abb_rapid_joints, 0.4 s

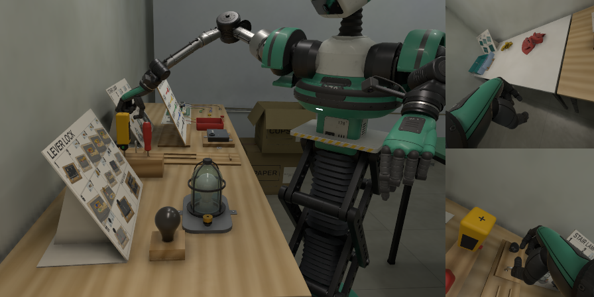R joints 42 118 -70 102 64 -36 70, 304 -689 179, 2 -4 -100, 55 -83 4, 10, tips 17 29 107, 18 64 107, 6 43 74, -10 41 66, -21 39 60. L joints 57 75 -51 127 57 -74 50, 459 258 240, 0 0 -100, -100 0 0, 15, tips 15 -26 125, 15 -68 126, 6 -43 74, -10 -40 66, -21 -39 59. Torso joints 311. Base. Camera 1096 363 488, -76 -58 -31, -62 79 4
T_ROB_R: MoveAbsJ [42.1,118.4,-70.4,102.0,64.5,-35.6,70.2], vmax, fine, tool0;
T_ROB_R: g_MoveTo 9.8;
T_ROB_R: Set_thumb [17.5,28.9,106.5];
T_ROB_R: Set_index [17.8,63.8,107.3];
T_ROB_R: Set_middle [6.2,43.4,74.5];
T_ROB_R: Set_ring [-9.8,40.6,66.1];
T_ROB_R: Set_little [-20.9,39.4,59.5];
T_ROB_L: MoveAbsJ [57.3,74.7,-50.7,126.9,57.3,-74.3,50.2], vmax, fine, tool0;
T_ROB_L: g_MoveTo 15.3;
T_ROB_L: Set_thumb [14.9,-25.6,124.8];
T_ROB_L: Set_index [15.3,-68.4,125.8];
T_ROB_L: Set_middle [6.2,-43.5,74.1];
T_ROB_L: Set_ring [-9.8,-40.5,66.0];
T_ROB_L: Set_little [-21.1,-38.8,59.5];
Set_torso [310.5];
Set_base [0.0,0.0,0.0];

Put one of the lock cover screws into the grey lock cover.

T_ROB_R: MoveAbsJ [41.9,112.4,-81.2,94.8,51.9,-34.0,90.3], vmax, fine, tool0;
T_ROB_R: g_MoveTo 7.6;
T_ROB_R: Set_thumb [17.3,29.8,107.0];
T_ROB_R: Set_index [17.9,63.4,108.1];
T_ROB_R: Set_middle [6.4,43.4,74.4];
T_ROB_R: Set_ring [-9.8,39.6,66.1];
T_ROB_R: Set_little [-20.7,39.4,59.6];
T_ROB_L: g_MoveTo 15.4;
T_ROB_L: Set_thumb [14.7,-25.7,124.8];
T_ROB_L: Set_index [14.8,-68.6,125.7];
T_ROB_L: Set_middle [6.2,-43.8,74.4];
T_ROB_L: Set_ring [-9.8,-40.6,65.8];
T_ROB_L: Set_little [-20.8,-39.6,58.9];
